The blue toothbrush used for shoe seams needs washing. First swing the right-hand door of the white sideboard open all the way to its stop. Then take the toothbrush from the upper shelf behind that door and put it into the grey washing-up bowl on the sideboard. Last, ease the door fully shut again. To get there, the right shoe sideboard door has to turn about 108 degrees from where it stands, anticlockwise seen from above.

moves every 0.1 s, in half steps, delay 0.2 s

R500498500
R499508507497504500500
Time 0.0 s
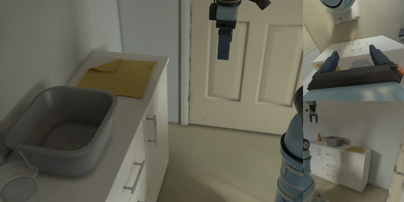C536 R548623477500600500475500403094e659561481

R497522520493510502500
R495542537489520503500
R489560551485530504500
R487572560482536504500
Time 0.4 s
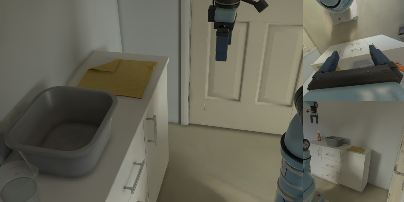C536 R548627480499600496470496405094e659561481

R485578564480538506496
R484580565479538507500
R484582565479540507500
R484582565477542506500
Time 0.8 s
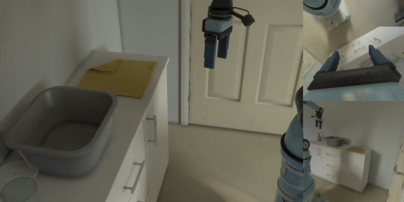C536 R544643493493598483446482418090e655560481

R482582564476542507494
R481582562476542507500
R481582562476544507497
R480582561476546507500
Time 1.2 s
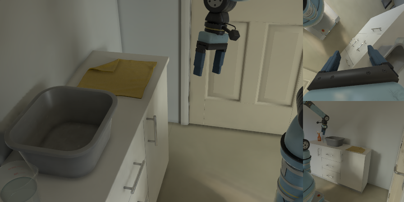C536 R540662507481593470425466443084e644558483

R478584563476546507495
R477584561476546507500
R475584560476548507496
R475584557473550507500
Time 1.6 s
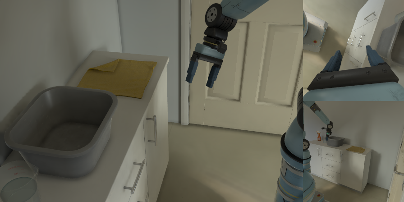C536 R536680521465585462413455479076e626557490

R475586557473550507495
R475584554473550507500
R475580551473550507496
R472580548473550507500
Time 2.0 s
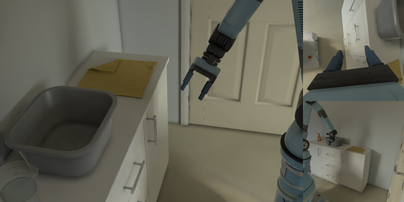C536 R530699534446576462416450521067e601562503

R472578546473550510496
R474576544473548510500
R474574541473548507497
R472574537473550507500
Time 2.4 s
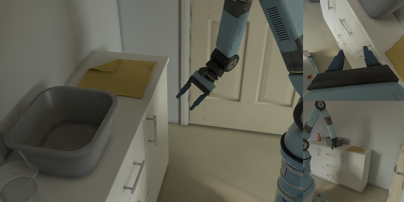C536 R525717544430565471434455559059e578573521

R474572536472550509497
R474572533472550509500
R474570530473550510500
R472568526473550510500
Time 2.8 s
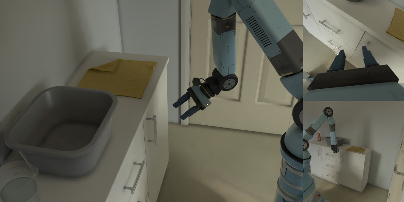C536 R520734553419557487463468587053e562590537

R473566524472550509497
R475562520473548507500
R476558516476546507500
R479546510480538506500
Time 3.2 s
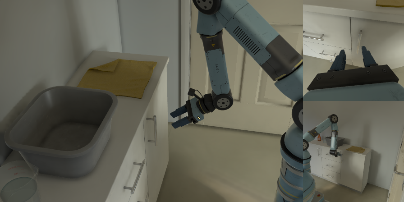C536 R515750559415552507500486599050e551608549

R486530506486526506500
R492514503493514504500
hold
hold
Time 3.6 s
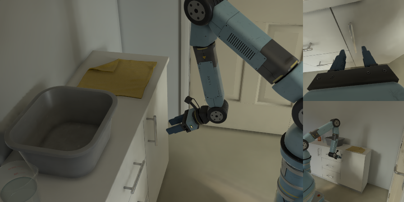C536 R511760562416550521524499597050e545620554

R499494499500500500500
hold
R497498500500500500495
R487506504
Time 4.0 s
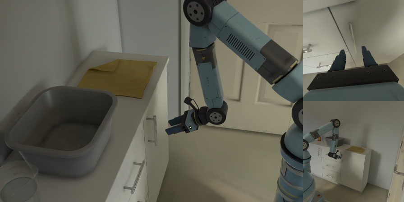C536 R511760561416550522525500597050e544621554

R472514509500500500486
R455522512
R445528513500500500488
R446528515
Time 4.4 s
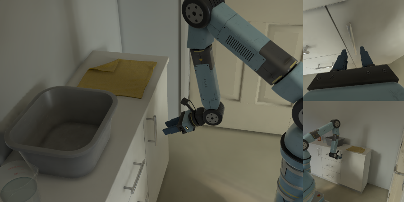C536 R506763563416550522525500597036e543622554

R454522513500500500496
R465518510
R475514506
hold
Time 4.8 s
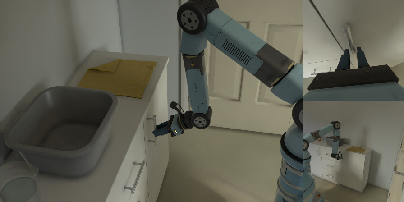C536 R495769566416550522525500597024e538628553

R497498500
R500496500500500500476
R500498500
hold
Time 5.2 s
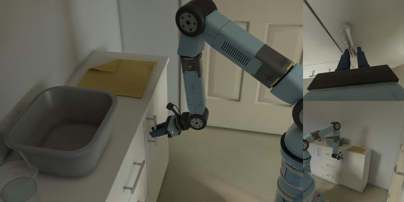C536 R492770566416550522525500597020e537630553

hold
hold
R508498497
R521498495
R537498494
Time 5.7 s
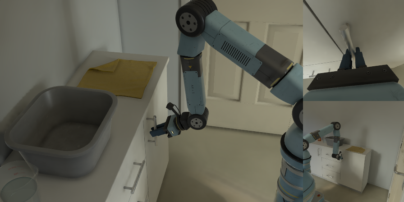C536 R492770567416550522525500597015e537629553

R552498492
R568498493
R575498495
R576498496
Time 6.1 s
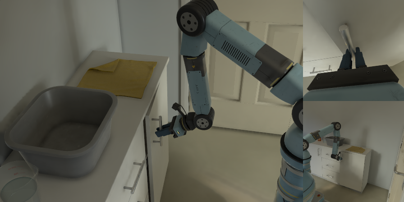C536 R500770566416550522525500597015e538630555

R575498500
R572498503
R569498506
R569498509500500500500
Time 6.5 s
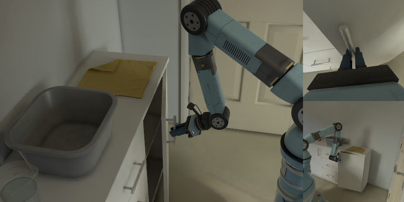C536 R516770565416550522525500597015e542632561

R569498512
R570498515500500500500
R570498517
R571498522500498500500
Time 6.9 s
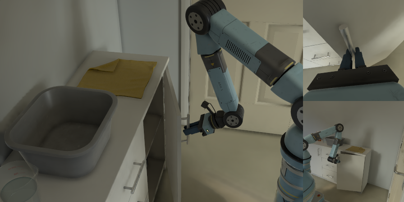C536 R531770567416550521524500597013e547635568

R568498525
R565498527500500500500
R565498530500500500500
R566498533500500500500e534512531
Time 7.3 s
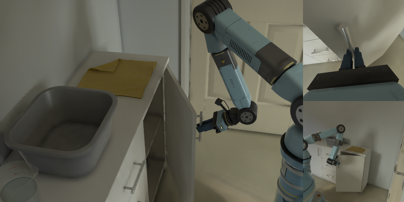C536 R546770571415550519522500597012e555638576

R563500536
R561500537499500499500
R561500540499500499500
R557500542499500499500
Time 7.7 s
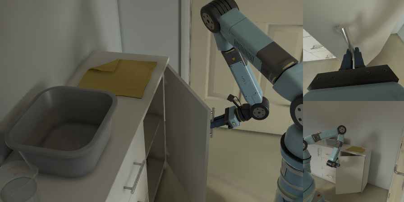C536 R560770577415549518521500598012e562641583

R557500544500500500500
R556500549500500500500
R554500550499500499500e533506518
R550500552
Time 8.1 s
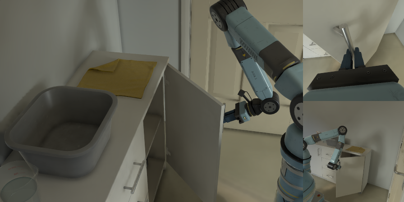C536 R572770586415549516518500598012e572642590

R549500553500498500500
R547500555
R545500557
R542500557500500500500e526506514
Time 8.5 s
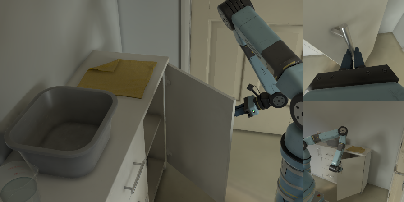C536 R584770596414550514516500599012e580644594

R540500559e523508511
R536500560e523506511
R535500562499500499500
R532500565
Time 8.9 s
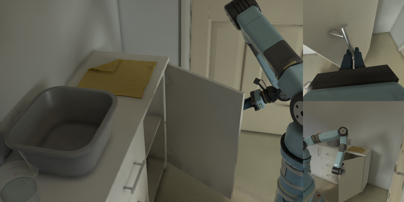C536 R594770608414549513515500599011e587645598

R531500566
R525500563e519510510
R522500561e513512507
R515500551
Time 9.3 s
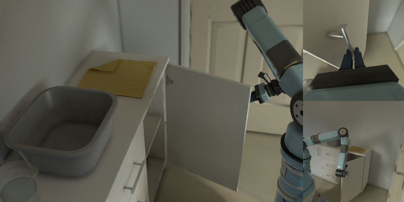C536 R602770621414550512514500599012e594647600

R509498537
R502498524
R497498511
R494498503500500500500
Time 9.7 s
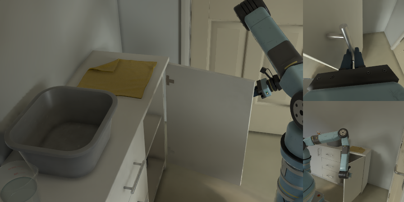C536 R606770630414550513515500599012e598649602

R493498502
R493498502500500500516
hold
hold
hold
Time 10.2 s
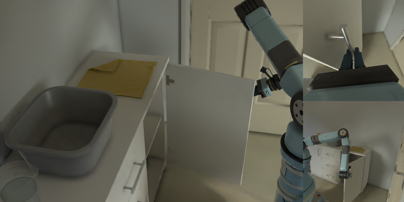C536 R606770630414550513515500599012e598649602

hold
hold
hold
R513498498
R528498497500500500497
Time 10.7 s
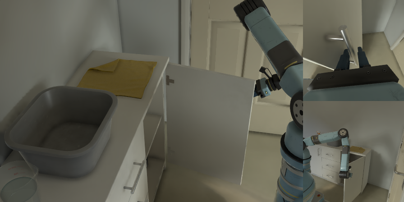C536 R605770631414550513515500599028e598649602

R548496491500504500500
R563496481499510499500e533504509
R570492471500520497494e533498507
R563490464499530496486
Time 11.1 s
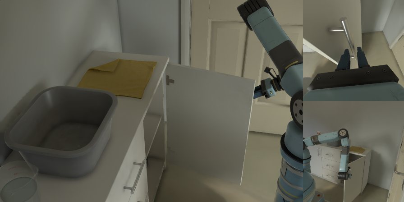C536 R613770629415550515517500599025e601649603

R547490454499532496500
R525492443499530496496
R499494432497528494500e489482492
R476496424497524494495e472484489
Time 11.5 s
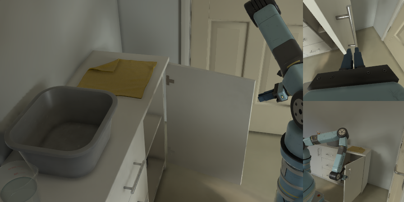C536 R625769620421553532537500593007e608646604

R458496434497520494500e462484488
R447496454497516497500
R436498480497514497500
R428498505499512499500
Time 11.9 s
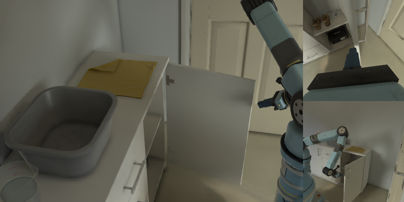C536 R619768606430556544553500585000e603643601

R430496524500508500500
R441498529500506500500
R465496533500504500500e469488483
R491496535
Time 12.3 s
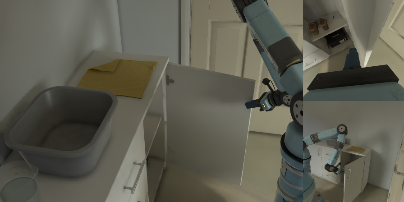C536 R604768608434557549560500580000e593638597

R512498539500502500500
R520498542500504500500
R526498548
R528498555500504500500
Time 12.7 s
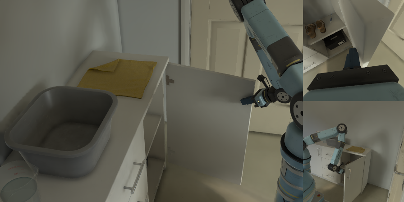C536 R602768616435557550561500579000e590636595

R531498563500506500500
R532496573500506500500
R532496582500506500500e516506507
R528498586500506500500e511510508
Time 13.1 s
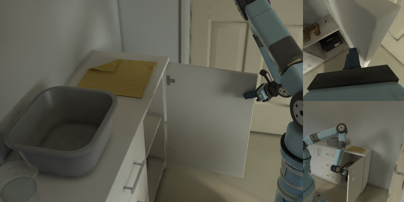C536 R608768629437557552564500577000e594635596

R524498585501506499500
R519496578501506499500
R514496566500506500500
R509498556500506500500
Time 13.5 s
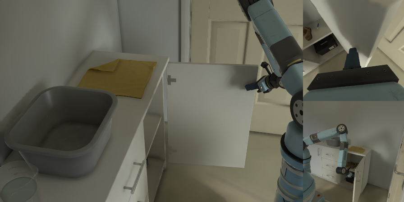C536 R614768647439558555567500574000e598637598

R508498549
R505496544500504500500e499510504
R505496538
R500498531
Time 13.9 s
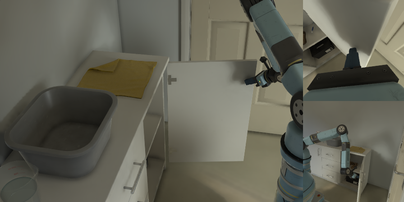C536 R616768659441558556569500572000e601638599

R503498525501502499500
R502498521501504499500
R500498514
hold
